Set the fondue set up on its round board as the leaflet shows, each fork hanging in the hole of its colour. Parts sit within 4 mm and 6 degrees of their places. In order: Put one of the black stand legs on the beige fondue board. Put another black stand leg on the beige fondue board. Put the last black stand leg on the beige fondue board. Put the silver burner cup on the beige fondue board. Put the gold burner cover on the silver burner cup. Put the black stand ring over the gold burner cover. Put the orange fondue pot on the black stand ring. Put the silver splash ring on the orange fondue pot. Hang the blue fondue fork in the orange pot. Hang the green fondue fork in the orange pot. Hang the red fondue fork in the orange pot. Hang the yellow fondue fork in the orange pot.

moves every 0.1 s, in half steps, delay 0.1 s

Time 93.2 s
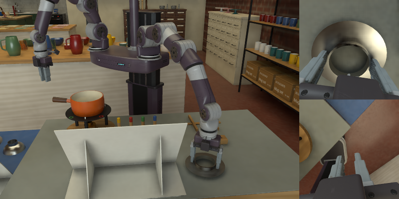C522 R358604568500600501413500550025e387488591 L556657455500600500408500540087e534551499

L500498502500500498490
L500498502500500498490
L500498502500500500490
hold
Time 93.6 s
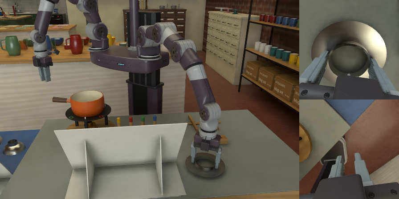C522 R358604568500600501413500550025e387488591 L556657455500600500408500540086e534551499

hold
hold
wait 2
L500468502
L500436502
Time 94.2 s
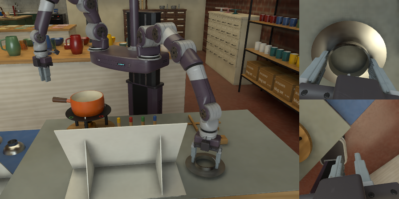C522 R358604568500600501413500550025e387488591 L556657456500600500408499540086e534551499

L500406502
L496390506
L488384510
L476388516
